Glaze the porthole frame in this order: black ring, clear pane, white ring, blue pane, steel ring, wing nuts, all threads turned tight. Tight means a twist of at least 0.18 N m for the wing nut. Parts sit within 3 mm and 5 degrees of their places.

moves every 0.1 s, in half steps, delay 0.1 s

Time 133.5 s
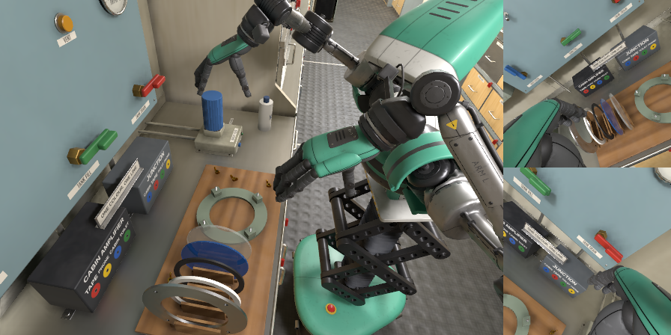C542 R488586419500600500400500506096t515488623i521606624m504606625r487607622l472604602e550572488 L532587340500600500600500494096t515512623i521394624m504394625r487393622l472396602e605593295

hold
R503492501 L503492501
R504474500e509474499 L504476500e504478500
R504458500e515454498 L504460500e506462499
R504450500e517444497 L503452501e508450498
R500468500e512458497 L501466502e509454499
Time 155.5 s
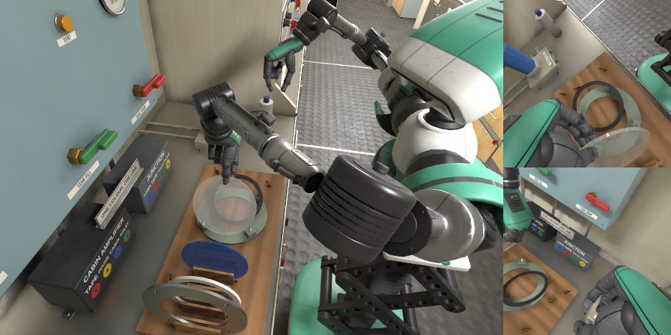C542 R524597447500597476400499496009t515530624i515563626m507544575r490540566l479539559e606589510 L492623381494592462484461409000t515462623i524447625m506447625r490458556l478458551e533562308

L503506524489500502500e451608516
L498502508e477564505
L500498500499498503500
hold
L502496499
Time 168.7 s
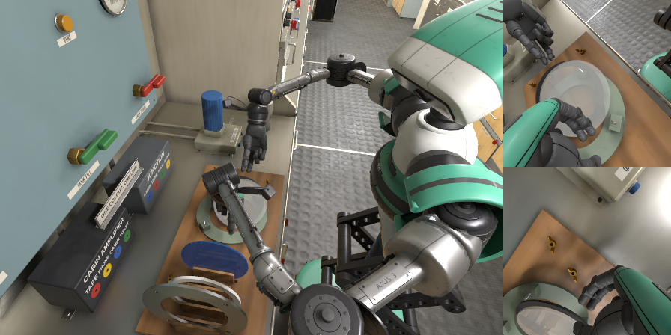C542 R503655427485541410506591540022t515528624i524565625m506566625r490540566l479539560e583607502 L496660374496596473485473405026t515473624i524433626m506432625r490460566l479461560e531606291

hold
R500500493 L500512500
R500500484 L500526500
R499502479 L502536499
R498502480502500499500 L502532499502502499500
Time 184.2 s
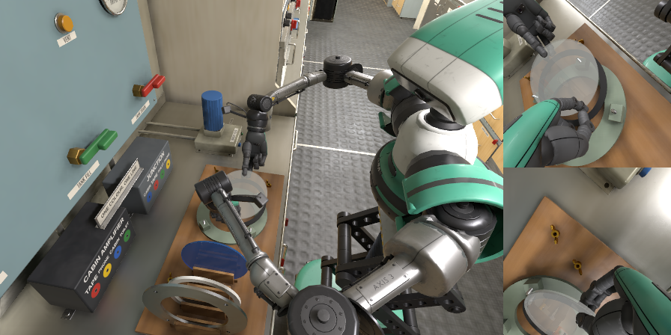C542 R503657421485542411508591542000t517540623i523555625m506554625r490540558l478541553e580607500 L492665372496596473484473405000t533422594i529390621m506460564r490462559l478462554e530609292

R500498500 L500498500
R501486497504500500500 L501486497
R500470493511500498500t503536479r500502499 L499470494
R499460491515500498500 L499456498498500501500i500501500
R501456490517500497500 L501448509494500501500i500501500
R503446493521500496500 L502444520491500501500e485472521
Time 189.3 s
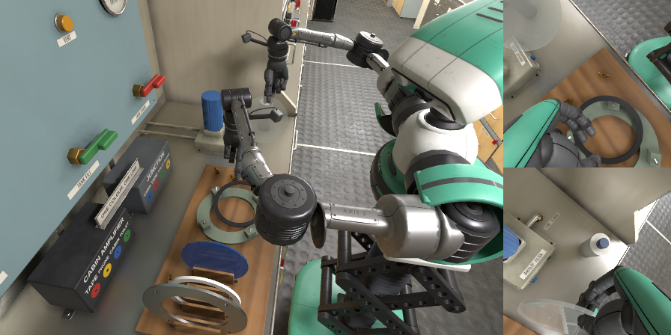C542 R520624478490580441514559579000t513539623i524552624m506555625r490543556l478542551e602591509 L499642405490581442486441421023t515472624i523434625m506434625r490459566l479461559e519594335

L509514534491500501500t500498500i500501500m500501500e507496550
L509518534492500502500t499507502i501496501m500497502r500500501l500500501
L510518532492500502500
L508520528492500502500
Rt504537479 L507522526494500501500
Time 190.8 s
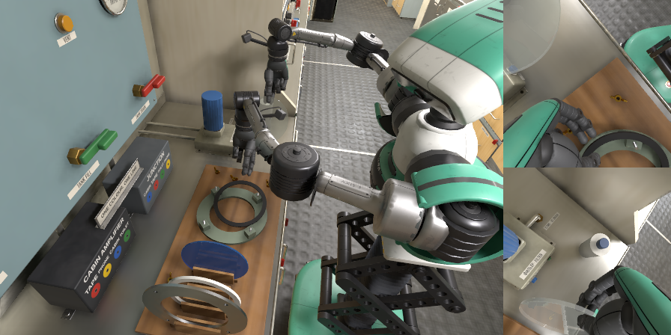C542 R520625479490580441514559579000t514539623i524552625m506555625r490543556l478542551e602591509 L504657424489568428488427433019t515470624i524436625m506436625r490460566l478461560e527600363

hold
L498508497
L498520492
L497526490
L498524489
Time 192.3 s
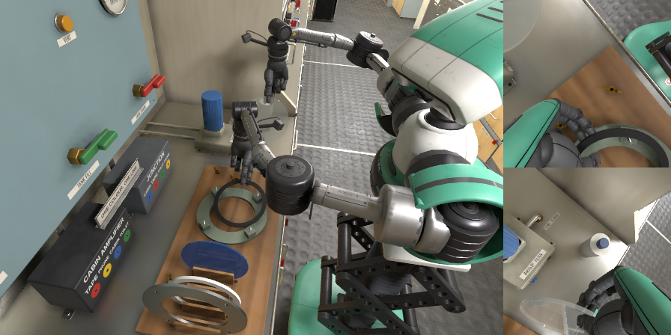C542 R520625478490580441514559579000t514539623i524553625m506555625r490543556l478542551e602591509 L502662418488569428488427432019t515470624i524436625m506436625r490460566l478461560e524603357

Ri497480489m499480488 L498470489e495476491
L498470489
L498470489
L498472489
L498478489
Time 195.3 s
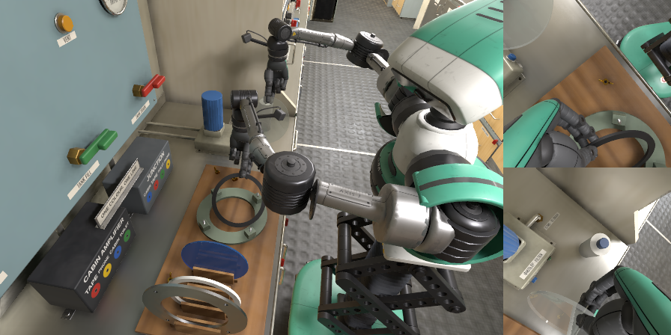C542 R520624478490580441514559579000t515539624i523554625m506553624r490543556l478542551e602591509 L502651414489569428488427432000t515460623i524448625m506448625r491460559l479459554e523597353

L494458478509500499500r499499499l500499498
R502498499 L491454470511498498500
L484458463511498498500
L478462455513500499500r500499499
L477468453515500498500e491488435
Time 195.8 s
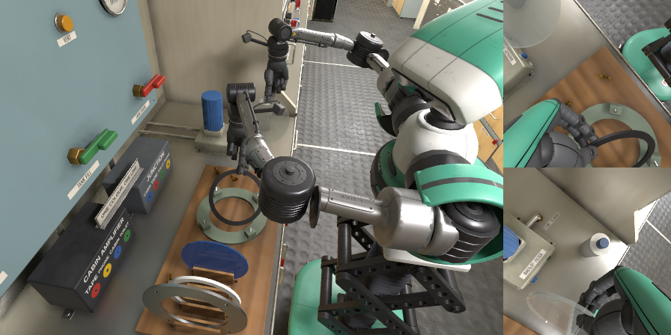C542 R521624478490580441514559579000t515539624i523553625m506553624r490543556l478542551e602591509 L500642409489573433488432427000t515460623i524448625m506448625r490459557l478458551e520594344

L479478457514500496500e495492442
L484488470510500497500
L493494485504500500500
hold
hold
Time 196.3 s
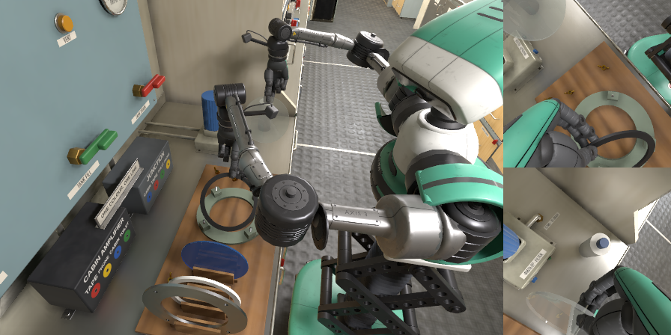C542 R521624478490580441514559579000t515539624i523553625m506553624r490543556l478542551e602591509 L495638400490580441487440421000t515460623i524448625m506448625r490458556l478458551e519593332

hold
L501508506
L503518512
L505524516500498500500
L505522516
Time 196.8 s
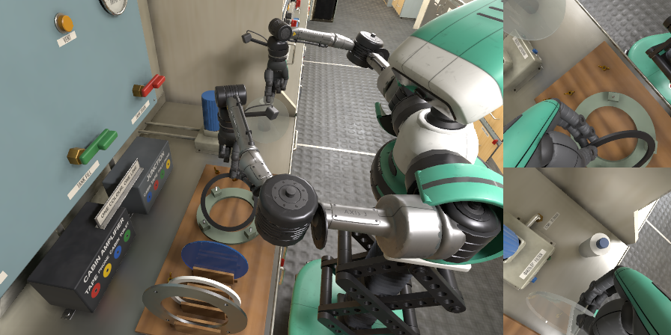C542 R521624478490580441514559579000t515539624i523553625m506553624r490543556l478542551e602591509 L495640402490580441487440421000t515460623i524448625m506448625r490458556l478458551e519594333

L503520512
L501518506
hold
L502504499
hold
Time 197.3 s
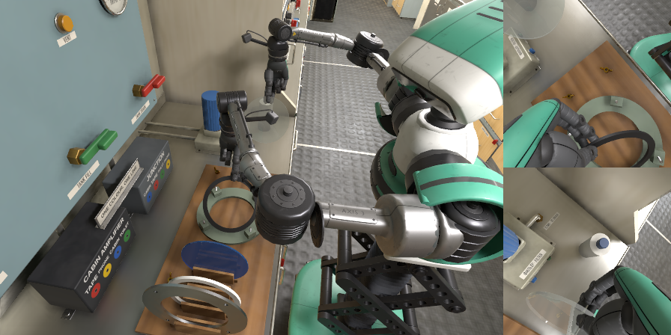C542 R521625478490580441514559579000t515539624i523553625m506553624r490543556l478542551e602591509 L496644404491580440488440421000t515460623i524448625m506448625r490458556l478458551e519596335

hold
hold
L502504503t503479491i497512495m499511494
Rt501538478m499483490 L501510506t500499500i500501500m500501500
L502518511497502499500t500501500i500499500m500499500
L502520511t500501500i499498500m501498500
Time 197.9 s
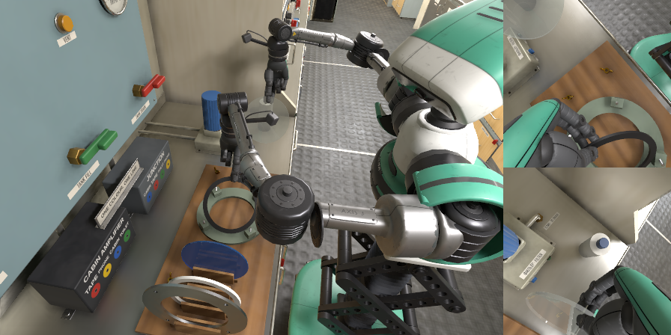C542 R521624478490580441514559579000t515539624i523553625m506553624r490543556l478542551e602591509 L496646405491580441488440421000t515462624i525447626m505447625r490458556l478458551e519597336

L503524512t500501499i499498499m500498499
L502526511t500502499i500498499m500498499
L503528510t500509500i500490500m500491500r500500503l500501503
L502528508t500514501i500485500m500486500r500501504
L501526506t500517501i500483500m500483500r500503505l501502506
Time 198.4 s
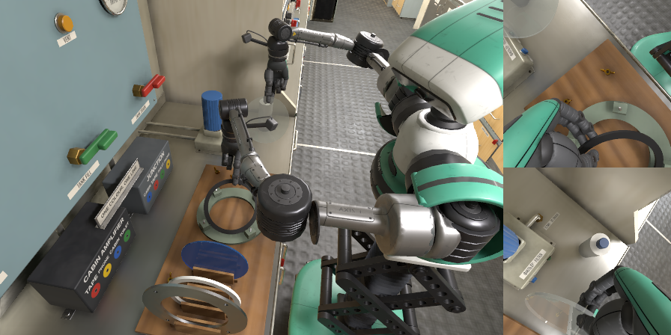C542 R521625478490580441514559579000t515539624i523553625m506554624r490543556l478542551e602591509 L497653408491579440487439422014t515468623i524439625m506439625r490458558l478459552e520600339

L501526506t500513501i500486500m500486501r500501505l500501503
L502522503i500492500r500500504l500500503
L502520499r500499503l500500502
L500520496503500501500m500499500r500500502e498504489
L499522491506500499500r500500502l500500501e497506483
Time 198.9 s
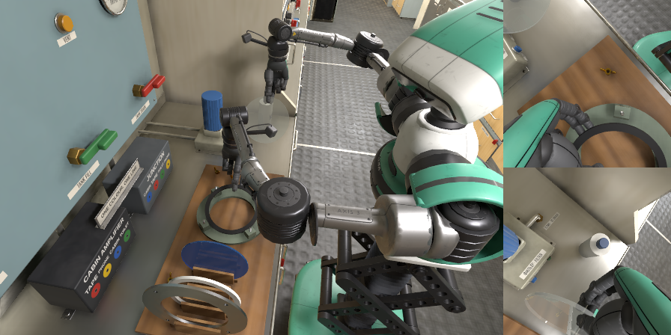C542 R521625478490580441514559579000t515539624i523553625m506554624r490543556l478542551e602591509 L497659409491579440487439422046t515484625i524423625m506423626r490459564l478460558e520603340

L498522489508500498500l500500501
L498518489509500499500
L499516491509500499500
L500512493509500499500l501501501
L502508499508500498500
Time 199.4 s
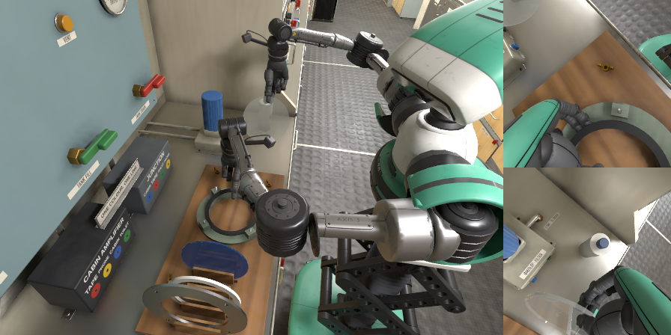C542 R521624478490580441514559579000t515539624i523553625m506554624r490543556l478542551e602591509 L496664407491583445486445418046t515484625i524422625m506423626r490459566l478460559e519605335

L501506506508500498500
L503506512509500499500
L502504515509500499500
L502502515509500499500
L504500514508500498500
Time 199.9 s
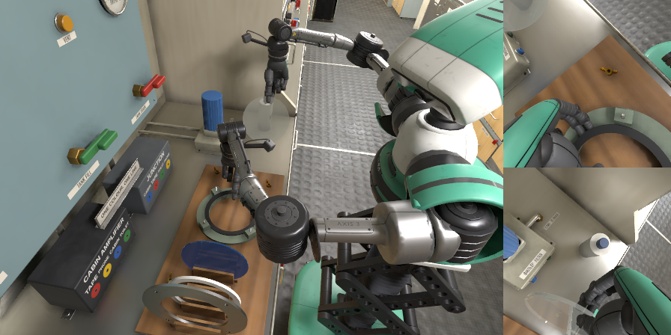C542 R521625478490580441514559579000t515539624i523553625m506554624r490543556l478542551e602591509 L497666409492587452486451414046t515484625i524422625m506423626r490460566l479461560e520607333

L504500514509500499500
L504496514509500499500
L502480511
L502466508
L500470504
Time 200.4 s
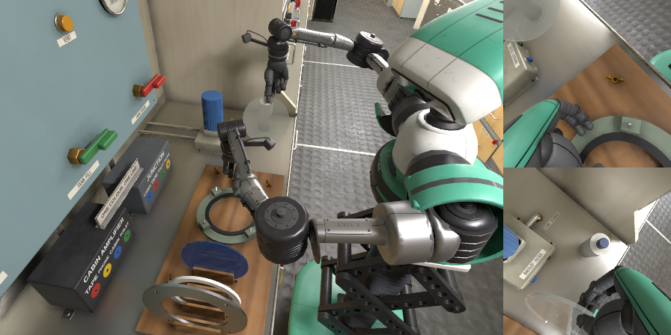C542 R521625478490580441514559579000t515539624i523553625m506554624r490543556l478542551e602591509 L497663413493590457485456411046t515484625i524422625m506423626r490460566l479461560e520608333

hold
hold
hold
L501470497t500495500i500505500m500506500
L499442491502500499500i500510500
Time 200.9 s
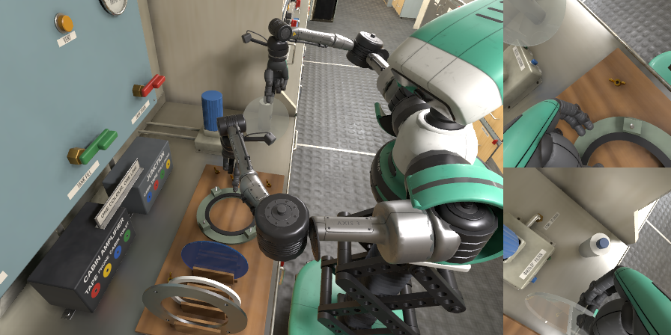C542 R521625478490580441514559579000t515539624i523553625m506554624r490543556l478542551e602591509 L497661413493590457485456411046t515484625i524422625m506423626r490460566l479461560e519606333

Rt503538478i495480490 L494416466506500499500t500495500i500505500m500506500e496462463
R500498496 L491410438510500497500t500495500i500505500m500506500
R492498475 L484410404512500497500t500495500
R482496448 L481420383517502497500t500499499i500501500m500501499
R476498421 L476428372519502496500t501490498i499505499m500505498r500500499l500500499
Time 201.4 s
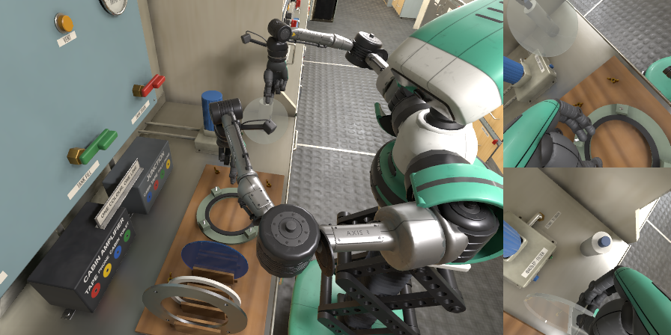C542 R520625476490580441514560579000t515539624i524553625m506554625r490543556l478542551e601591509 L495640399494593464485463408029t515476625i524432625m506432626r490460566l479461560e519599321

R470496408e446486481 L477432369517502497500t500498500i500501500m501500500r500501500l500500499e537488387
R469498402498500501500e441484475 L477444369514500496500l500499500e541488398
R469496402e439482472 L478458371510500497500m500498501l500500501
R469498402 L480476374505500497500
R467496403498500501500 L479488377r500499500
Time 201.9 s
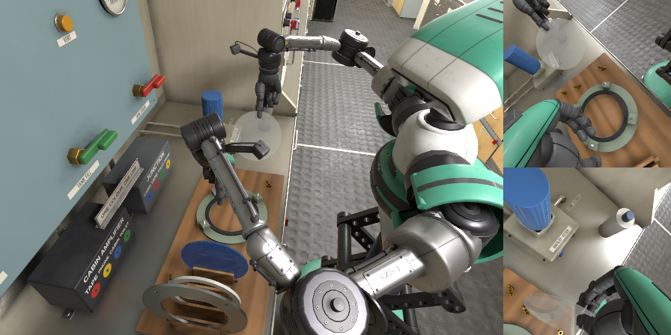C542 R512624452490580441514560579000t515539624i524553625m506554625r490543556l478542551e587588504 L489626368496597476483476404025t515473624i524433625m506433625r490460566l479461560e529597294

R469498402 L480500379501500497500
R468498400 L479502380
R468496400498500501500 L480502381
R469498402 L482502389
R470496404 L485502406
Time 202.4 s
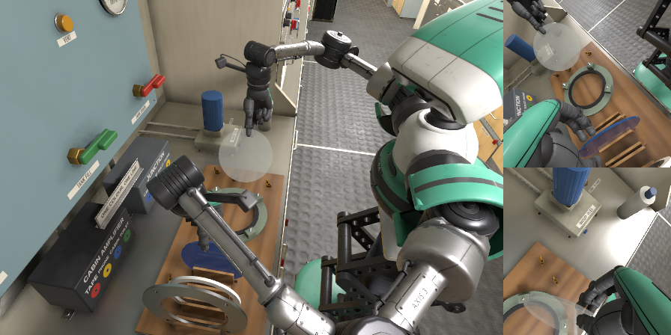C542 R505624430490580441514560579000t515539624i524553625m506554625r490543556l478542551e569586492 L485626340497597477483477404025t515473624i524433625m506433625r490460566l479461560e540598279

R470498404e445486433 L490502429
R469504406 L493500462
R472512412497500502500
R477528427 L500498500
R484542442
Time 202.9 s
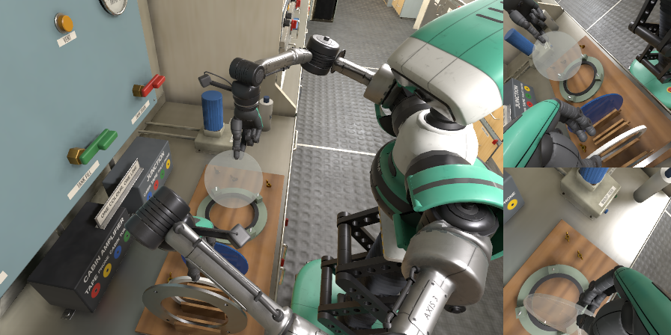C542 R496626403490579440514561578000t515539624i524553625m506554625r490543556l478542551e556584475 L482626325497597477483477404026t515473624i524433625m506433625r490460566l479461560e544599275

R491552459
R497548472
R499530487
hold
hold
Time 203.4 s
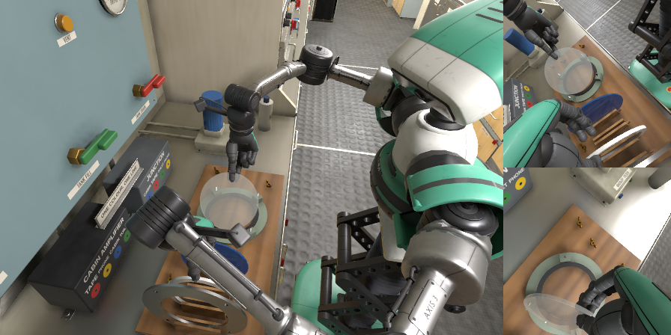C542 R495636395490579440514561578000t515539624i524553625m506554625r490543556l478542551e551588468 L482626325497597476483476404026t515473624i524433625m506433625r490460566l479461560e544599275

R501498502
hold
hold
hold
R501498502
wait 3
R504508502500506500500
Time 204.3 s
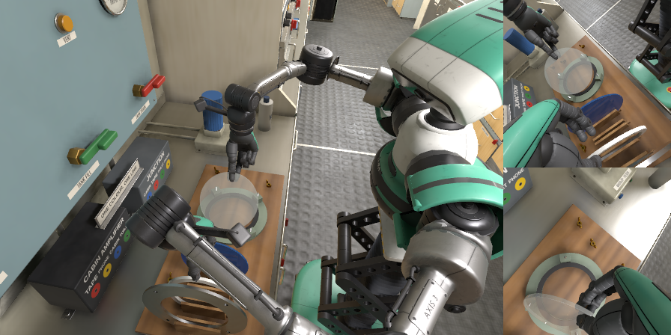C542 R494636395490579440513561578000t515539624i524553625m506554625r490543556l478542551e551588468 L482626325497597476483476404026t515473624i524433625m506433625r490460566l479461560e544599275

R507518503500510500500t504538478m498482489
R508522502500508500500
R504518500500504500500
R503510501
hold
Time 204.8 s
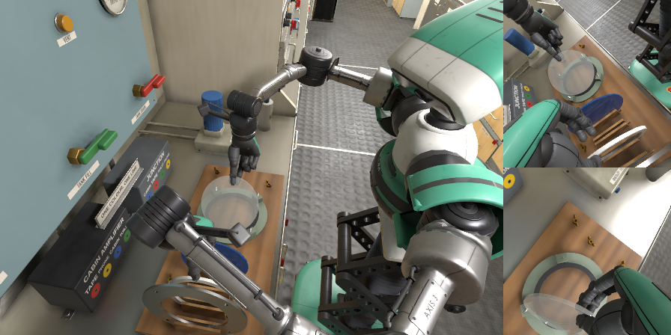C542 R495640396487579441518561577000t515539624i524553625m507554625r490543556l478542551e551590469 L482626325497597476483476404026t515473624i524433625m506433625r490460566l479461560e544599275

hold
hold
R501504506500498500500t501521491i497490495m499490495
R502510515500496500500t500499500i500499500m500499500
R505516523498494501500i500501500m500501500
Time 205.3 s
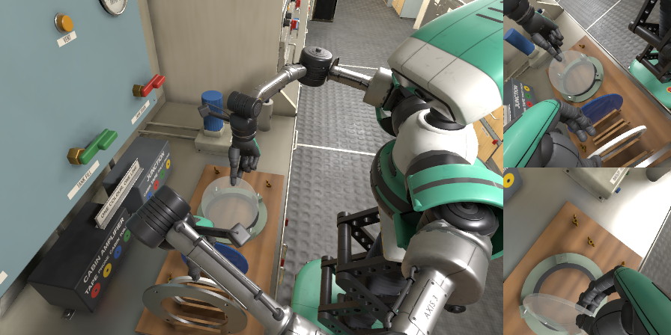C542 R496641396487579441517561577000t515539624i525553625m507554625r490543556l478542551e552590469 L482626325497597476483476404026t515473624i524433625m506433625r490460566l479461560e544599275

R504520526t500499500i500502500m500502500
R506524525498496501500t500499499i500502499m500502499
R506528525500496500500t500498500i500502500m500502500
R505532523500496500500t500493500i501509500m499508500r500498504l500499503
R504534519t500488500i499516500m499513500
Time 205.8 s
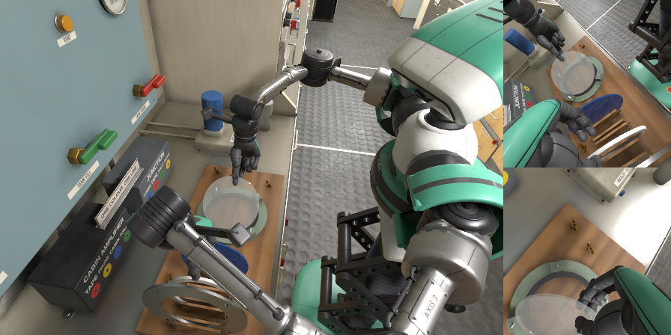C542 R497647403489579439514562578008t516535624i525557625m507558625r490543556l478542551e554593475 L482626325497597476483476404026t515473624i524433625m506433625r490460566l479461560e544599275

R503536512t500484500i499522499m499516500r500498507l501498506
R502534511t499487501i498516500m500515500l500499503
R502530508i499506501m500511500r500499504
R502526503l500500502
R502524503504500500500t500499500i500497500m500501500r500500502
